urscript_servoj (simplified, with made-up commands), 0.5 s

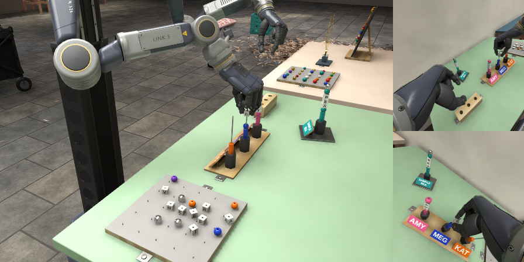R joints 27 38 -76 88 14 -66 52, 521 -18 119, -1 14 -99, 100 9 0, 3, tips 15 33 125, 16 59 126, 6 44 71, -10 40 64, -21 39 58. L joints 68 24 -35 95 62 -92 -30, 451 302 205, 1 -41 -91, -93 33 -15, 18, tips 15 -23 124, 15 -71 126, 6 -43 74, -10 -40 66, -21 -39 59. Torso joints 704. Base. Camera 824 -792 487, -45 76 -47, 86 51 0
right: servoj([0.4744, 0.6587, -1.3350, 1.5360, 0.2417, -1.1520, 0.9079])
right: rq_move(247)
right: set_thumb([0.015, 0.033, 0.125])
right: set_index([0.016, 0.059, 0.126])
right: set_middle([0.006, 0.044, 0.071])
right: set_ring([-0.010, 0.040, 0.064])
right: set_little([-0.021, 0.039, 0.058])
left: servoj([1.1787, 0.4182, -0.6143, 1.6531, 1.0808, -1.6023, -0.5318])
left: rq_move(206)
left: set_thumb([0.015, -0.023, 0.124])
left: set_index([0.015, -0.071, 0.126])
left: set_middle([0.006, -0.043, 0.074])
left: set_ring([-0.010, -0.040, 0.066])
left: set_little([-0.021, -0.039, 0.059])
set_torso([0.704])
set_base([0.000, 0.000, 0.0000])

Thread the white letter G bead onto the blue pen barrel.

right: servoj([0.4824, 0.6311, -1.3658, 1.4790, 0.2121, -1.0794, 0.9194])
right: rq_move(255)
right: set_thumb([0.015, 0.037, 0.125])
right: set_index([0.016, 0.056, 0.126])
right: set_middle([0.006, 0.044, 0.072])
left: servoj([1.1788, 0.4176, -0.6144, 1.6523, 1.0805, -1.6017, -0.5328])
left: rq_move(207)
left: set_index([0.015, -0.070, 0.125])
left: set_little([-0.021, -0.039, 0.060])
